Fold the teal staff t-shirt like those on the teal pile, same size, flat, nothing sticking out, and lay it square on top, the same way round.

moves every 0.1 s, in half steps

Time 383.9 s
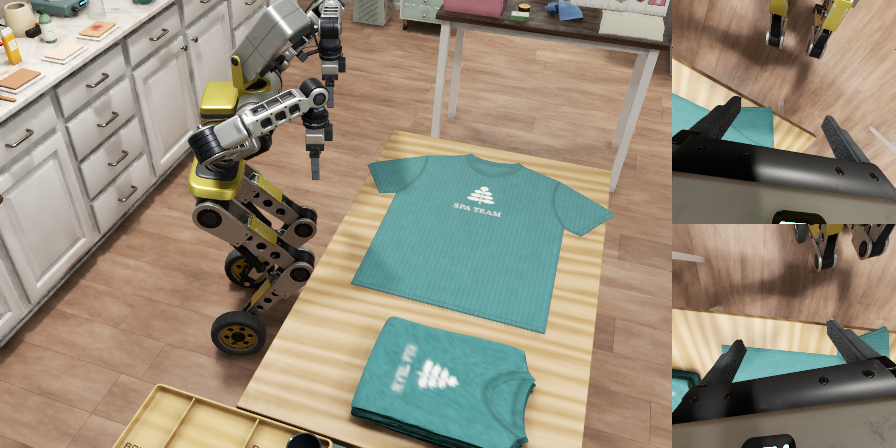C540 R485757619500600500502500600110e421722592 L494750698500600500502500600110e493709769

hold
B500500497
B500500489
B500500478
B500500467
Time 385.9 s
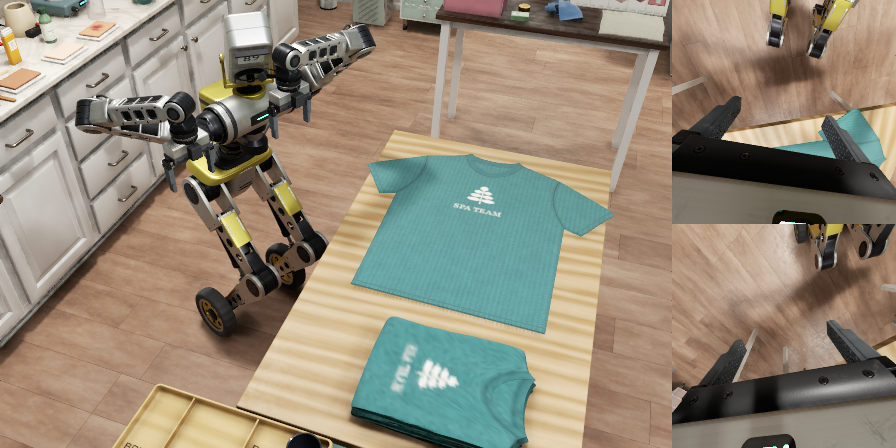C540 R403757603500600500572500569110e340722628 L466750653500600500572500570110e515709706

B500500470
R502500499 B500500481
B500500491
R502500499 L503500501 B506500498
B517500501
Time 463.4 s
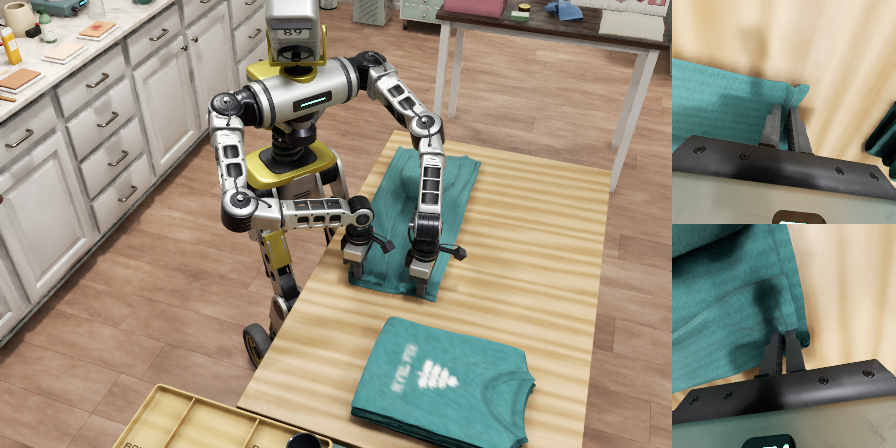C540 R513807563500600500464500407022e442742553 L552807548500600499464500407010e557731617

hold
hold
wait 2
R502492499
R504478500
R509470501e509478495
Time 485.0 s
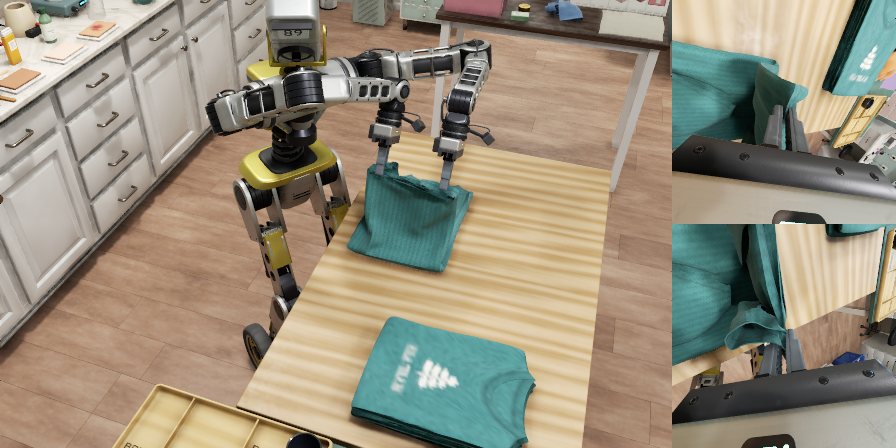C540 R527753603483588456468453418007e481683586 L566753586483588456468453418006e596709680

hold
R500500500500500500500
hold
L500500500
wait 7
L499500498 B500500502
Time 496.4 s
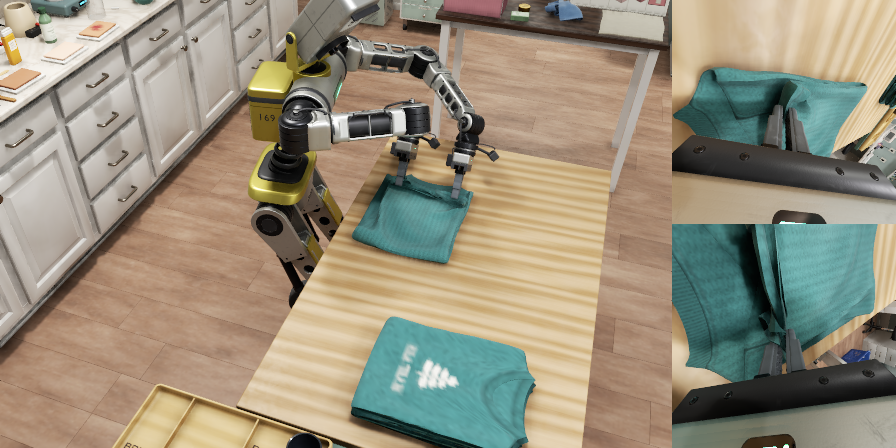C540 R545800654479583447470444423007e548721618 L585801638480583448470444422006e566737728

R501518525 L503518525e492510518
R501510513 L499510513
R501504504502500499500
L500500500
hold
hold
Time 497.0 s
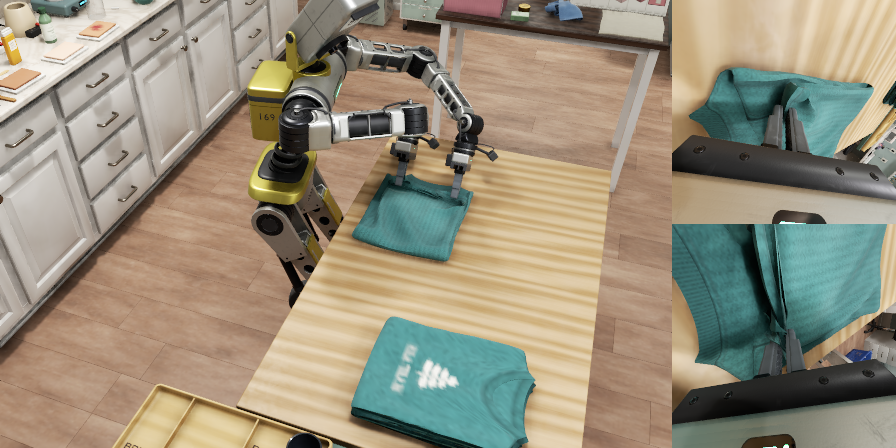C540 R546802656480583448470444423007e547724621 L585802640480583448470444422006e565738731

hold
R500498500502500499525 L501498502500500500526
R501496504504500499500 L501496504
R504494509509500496500 L503492507502500499500
R506490515515500494500 L506488515506500498500
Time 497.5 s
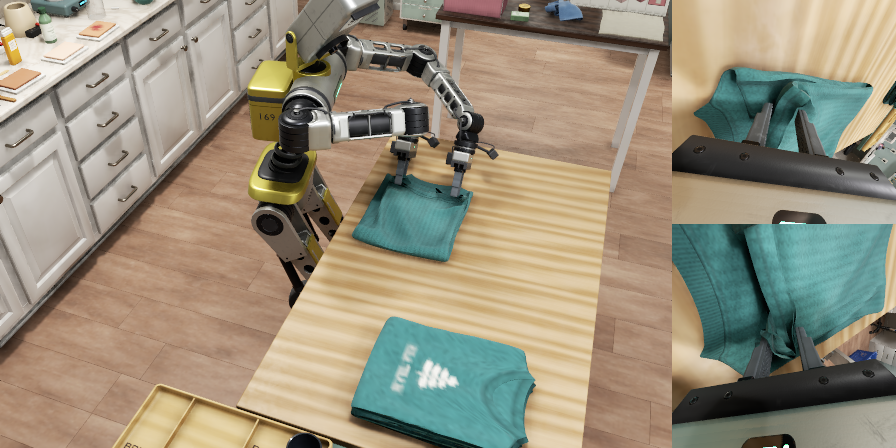C540 R546801657482586452469449420032e547723620 L586801641480584449470445422032e565737732

R509482522517500494500 L509482524507500497500
R511476530519500493500 L513474534506500498500
R512468532519500493500 L514466537506500498500
R512460525517500494500 L514458531507500497500
R504456509515500494500 L511456517511500496500
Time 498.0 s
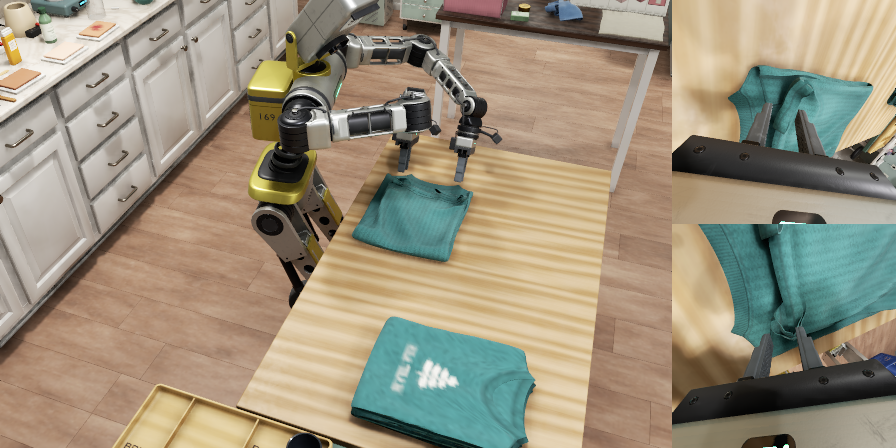C540 R549793664487593467467464413032e548717616 L589792649483587455469451418032e565731737

R496456491515500494500 L508456503515500494500
R492454473521500492500 L511456496521500492500
R489454461522500491500 L518454495526500490500
R488462451521500494500 L522464496526500490500
R487474443518500495500 L523476498524500491500
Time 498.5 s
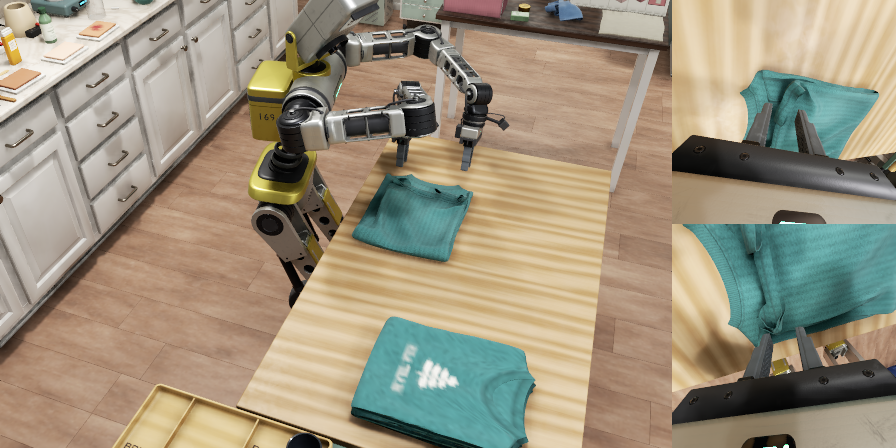C540 R546781655494599485465484408032e548707597 L593781649490596474466472410032e568720729

R486482437513500495500 L526484501524500491500
R486486430513500495500 L529486502524500491500
R486490424513500495500 L529488504524500491500
R486492420513500495500 L529492504524500491500
R488496434512500498500 L525496503521500492500
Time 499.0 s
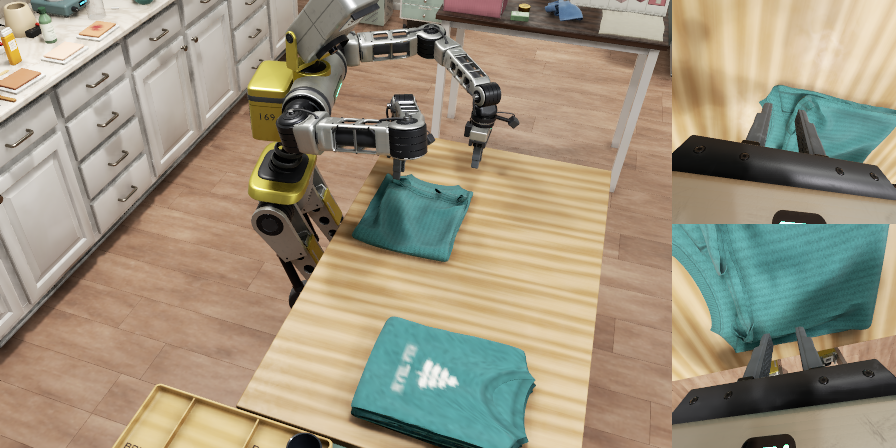C540 R543778635499600498464498407032e539704570 L601778650498600496464495407032e569714717

R490500452508500499500 L519498504513500495500
R495500476 L510500505506500498500
hold
R500500500
hold
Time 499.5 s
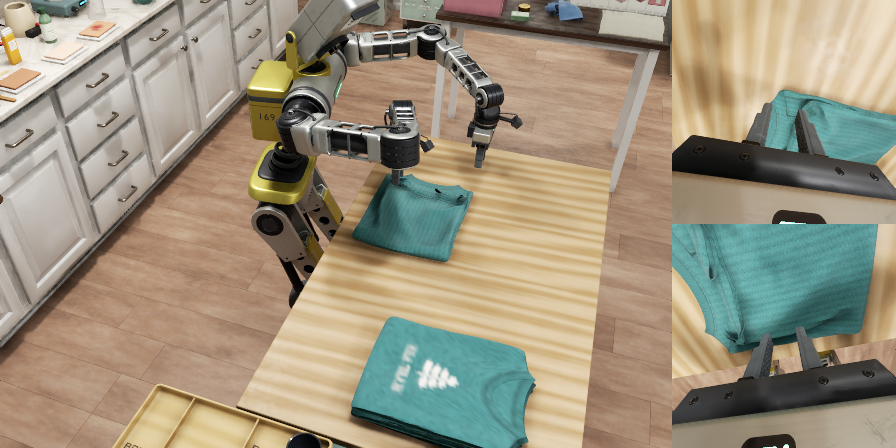C540 R542778631500600500464500407032e535705561 L603778650500600500464500407032e570713714

R501500497500500500540 L499500498500500500540
R502500489500492500540 L491500499500494500540
R501500476500482500540 L483500500500486500540
R499502464500474500540 L474502499500478500540
R501502457500466500537 L467502498500472500536
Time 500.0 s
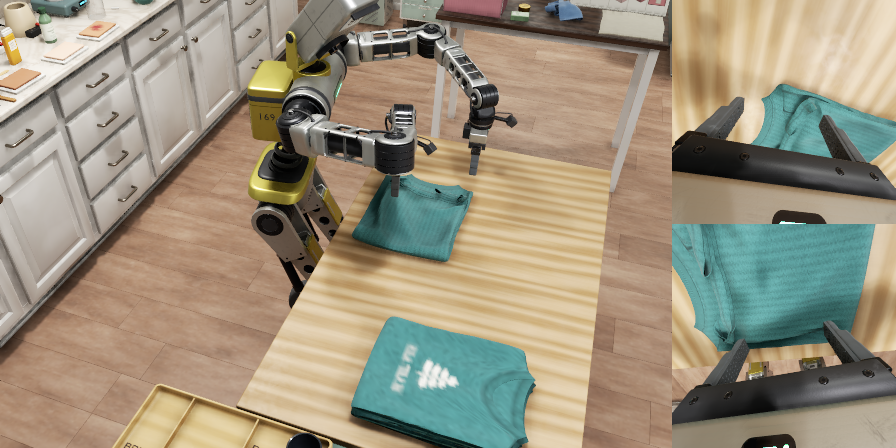C540 R542778625500600500479500402110e531706557 L598778650500600500476500403110e569713715

R502502454500464500500 L464502497500468500500
R501504457500464500500 L466502496500468500500
R501506459499462498500 L468502495500470500500e499488503
R500506461499462498500 L469502493500470500500
R501508463500464500500 L469504491501470502500
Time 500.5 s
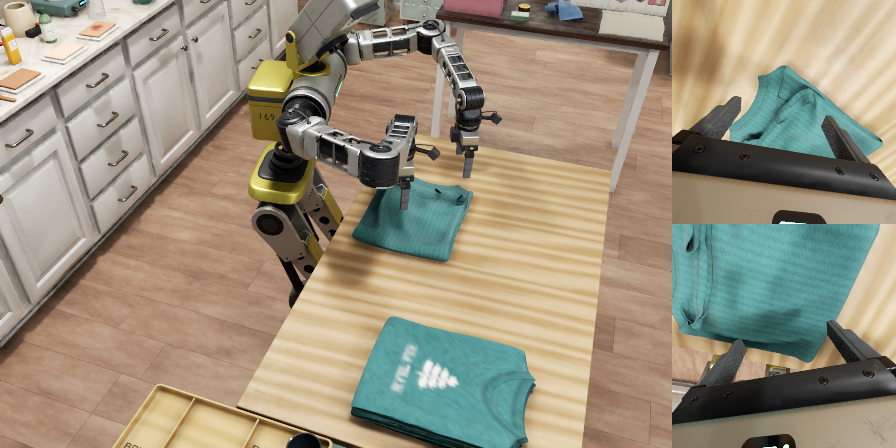C540 R542780614500600500514500401110e522708547 L589779648500600500505500400109e569710717

R502510465498464501500 L469506491501470502500
R500510468498464501500 L472506489500470500500
R499510470500462500500e474500482 L474506489500470500500
R500512472500462500500 L473508487500470500500
R503512475500464500500 L475510484500468500500
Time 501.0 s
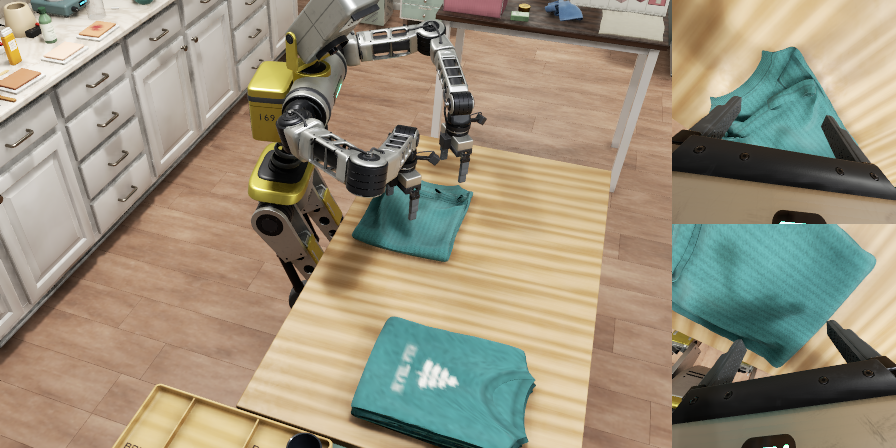C540 R542783605500600500547500412110e515709542 L582781645500600500534500406109e569710715

R502514478500464500500 L476510483500468500500
R500516478500464500500 L478510483500470500500
R499518481500464500500 L480512482500470500500
R500520483500464500500 L480514482500470500500
R501522487500462500500 L482516481500470500500
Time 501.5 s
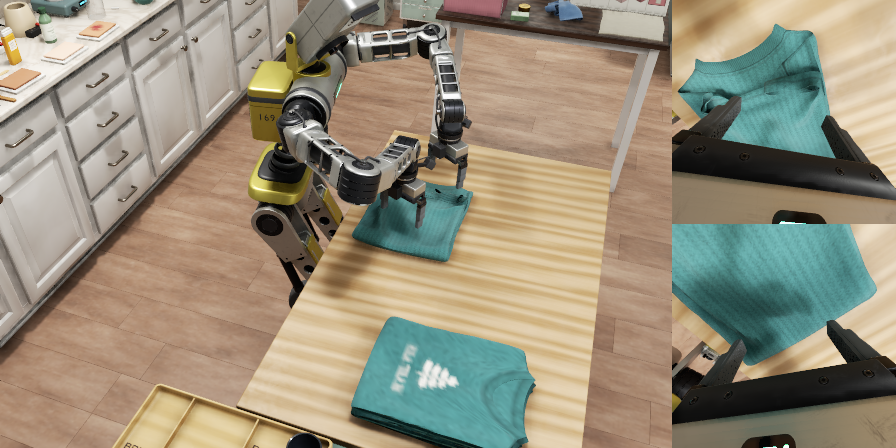C540 R542788600500600500574500433110e511712539 L576784640500600500559500420109e569711710

R502524489500462500500 L483516479500470500500
R499524492500464500500 L485516478498470501500
R500526494500464500500e503506501 L486518475498470501500
R500534496500468500500e508506505 L489524476500472500500
R501542497500474500500 L489532476500478500500
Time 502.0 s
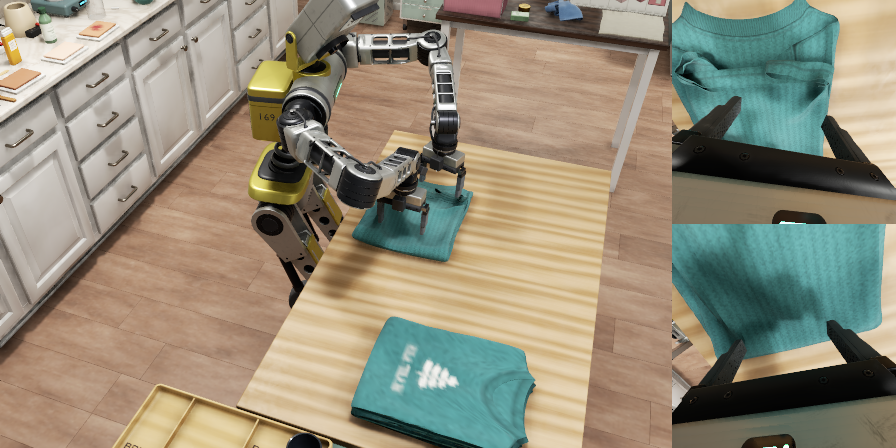C540 R543796598500600500592500460110e511714538 L573790634500600500579500439109e569713704

R500548500500486500500 L490542480500488500500
R500548500 L494546485
R500538500 L497544493
R500526500 L499540498
R500516500 L501534502
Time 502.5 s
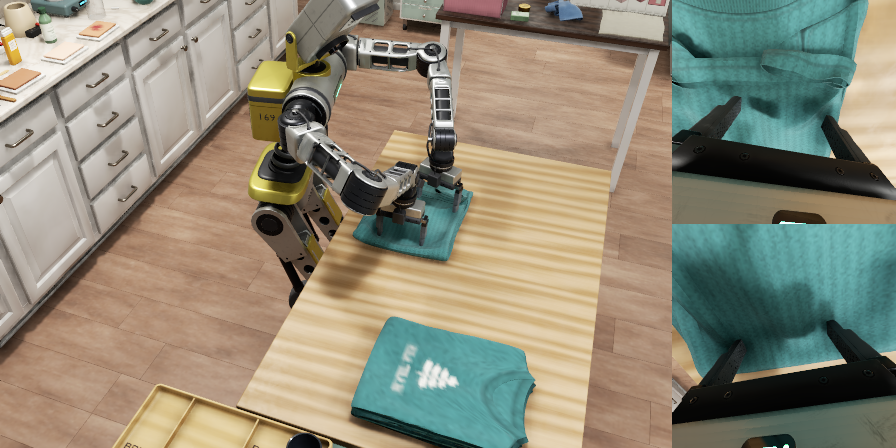C540 R543806598500600500593500464110e514720540 L571801632500600500581500441109e569720699

R500510500 L501526502
L501516502
hold
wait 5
L502498499
hold
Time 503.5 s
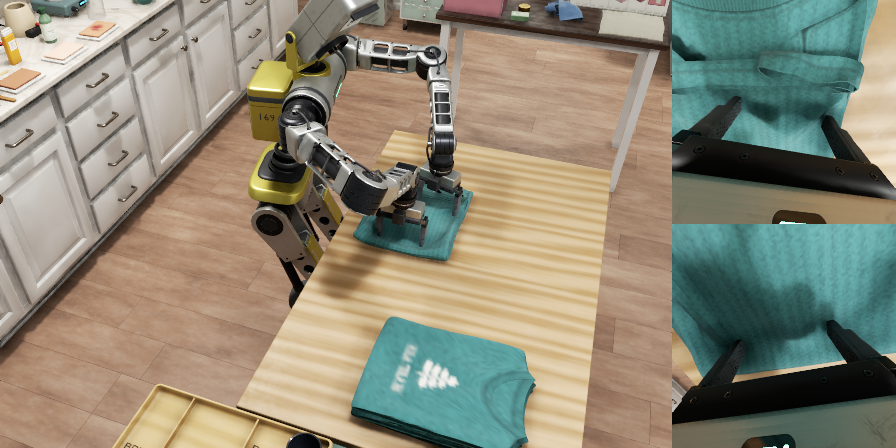C540 R543806598500600500593500464110e514720540 L572804632500600500581500441109e569722699

hold
hold
L504502509
L507502519e502488512
L511500530e504486522
L514500535e505492535
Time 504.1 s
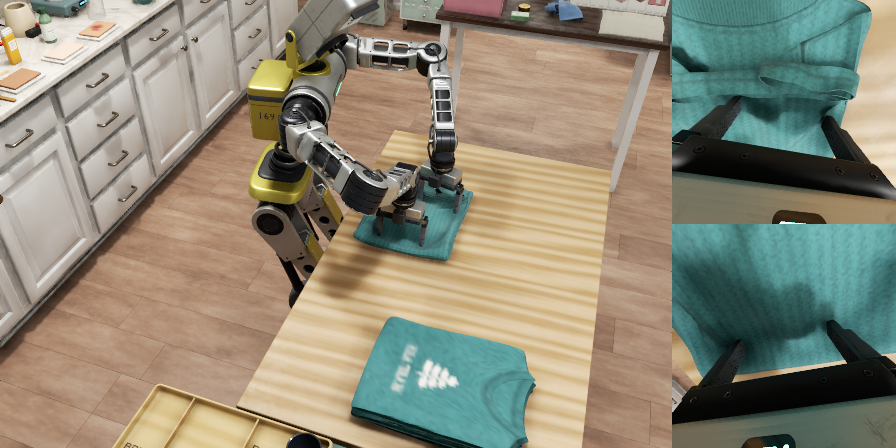C540 R543806598500600500593500464110e514720540 L573804635500600500581499441109e569720702

L516502541
L518500540
L515500539
L515500539
L517500538
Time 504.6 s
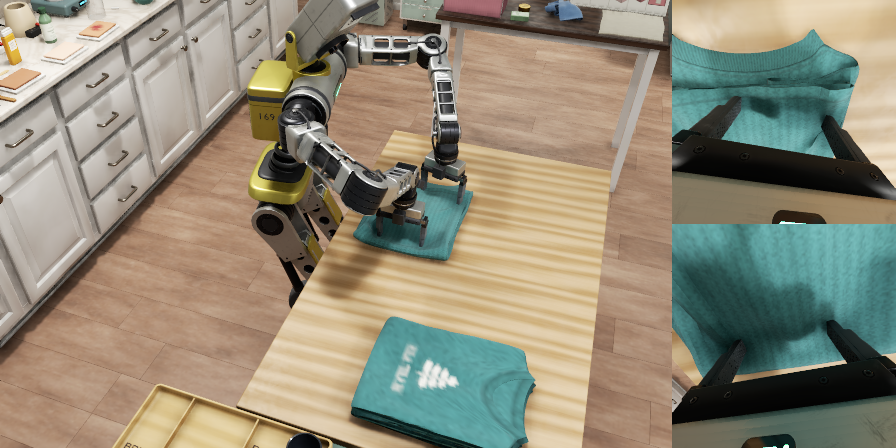C540 R543806598500600500593500464110e514720540 L577804646500600500581500441109e570719712

L517502538
L514502537
L515500539
L515500539
L514502537
